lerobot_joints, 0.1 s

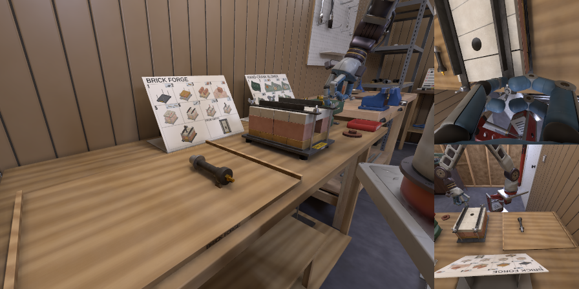R joints 90 36 99 26 59 24, 352 -532 996, 37 18 -91, -57 -73 -38, 0, tips -1 -4 148, 18 11 109, -18 11 109, -18 -11 109. Torso joints 457. Base. Camera 501 288 1096, 30 -89 -34, -95 -32 -1
{"j1.pos": 90.1, "j2.pos": 35.5, "j3.pos": 98.8, "j4.pos": 25.8, "j5.pos": 59.3, "j6.pos": 24.2, "grip.pos": 0, "thumb_x.pos": -0.9, "thumb_y.pos": -3.7, "thumb_z.pos": 148.4, "index_x.pos": 18.4, "index_y.pos": 11.4, "index_z.pos": 108.5, "middle_x.pos": -18.4, "middle_y.pos": 11.2, "middle_z.pos": 108.7, "ring_x.pos": -18.4, "ring_y.pos": -10.7, "ring_z.pos": 108.7, "t1.pos": 456.9, "forward.pos": 0.0, "left.pos": 0.0, "turn_left.pos": 0.0}

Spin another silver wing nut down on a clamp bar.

{"j1.pos": 92.3, "j2.pos": 36.3, "j3.pos": 97.2, "j4.pos": 25.1, "j5.pos": 60.6, "j6.pos": 22.9, "grip.pos": 0, "thumb_x.pos": -0.3, "thumb_y.pos": -1.0, "thumb_z.pos": 147.7, "index_x.pos": 18.4, "index_y.pos": 11.3, "index_z.pos": 108.4, "middle_x.pos": -18.4, "middle_y.pos": 11.3, "middle_z.pos": 108.6, "ring_x.pos": -18.4, "ring_y.pos": -10.9, "ring_z.pos": 109.0, "t1.pos": 457.0, "forward.pos": 0.0, "left.pos": 0.0, "turn_left.pos": 0.0}
